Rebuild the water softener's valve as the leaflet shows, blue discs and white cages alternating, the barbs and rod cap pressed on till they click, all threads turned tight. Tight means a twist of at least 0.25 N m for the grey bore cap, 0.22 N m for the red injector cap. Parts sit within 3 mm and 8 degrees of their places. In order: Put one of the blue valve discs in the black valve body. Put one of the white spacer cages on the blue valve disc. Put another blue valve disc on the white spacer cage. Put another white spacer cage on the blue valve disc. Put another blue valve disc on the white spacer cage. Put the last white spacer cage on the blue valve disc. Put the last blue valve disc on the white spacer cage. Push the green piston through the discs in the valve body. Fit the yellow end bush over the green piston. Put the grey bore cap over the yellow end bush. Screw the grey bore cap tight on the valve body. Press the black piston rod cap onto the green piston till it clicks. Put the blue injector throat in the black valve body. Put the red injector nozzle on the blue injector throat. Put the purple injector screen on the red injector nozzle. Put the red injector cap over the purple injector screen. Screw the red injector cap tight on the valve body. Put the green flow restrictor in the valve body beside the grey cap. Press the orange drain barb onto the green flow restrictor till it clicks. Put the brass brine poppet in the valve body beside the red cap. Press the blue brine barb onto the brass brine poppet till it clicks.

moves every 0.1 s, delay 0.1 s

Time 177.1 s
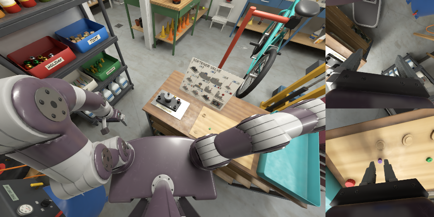C561 R625700291500600500415499553026e610576286 L435645305500600501400500496094e450532266

hold
hold
hold
R499499501
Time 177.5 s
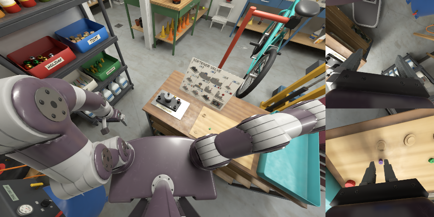C561 R625701290500600500415500553026e610576286 L435645305500600501400500496094e450532266

R498499501
hold
hold
hold
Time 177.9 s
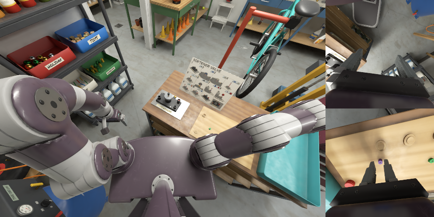C561 R625701291500600500415500553026e610576286 L435645305500600501400500496094e450532266

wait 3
R499502501
R499506502
R500509502
R500511502
R499510501
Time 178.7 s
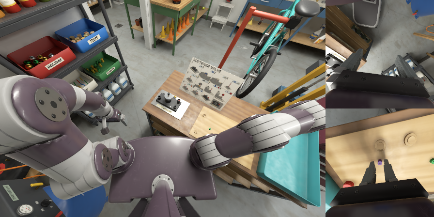C561 R625703291500600500415500553026e611578287 L435645305500600501400500496094e450532265

R499507500
R499503500
hold
hold
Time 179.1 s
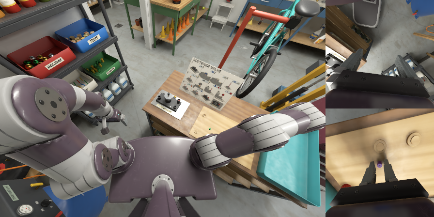C561 R625707292500600500415500553026e612582288 L435645305500600501400500496094e450532265

R499499499500500500484
hold
hold
hold
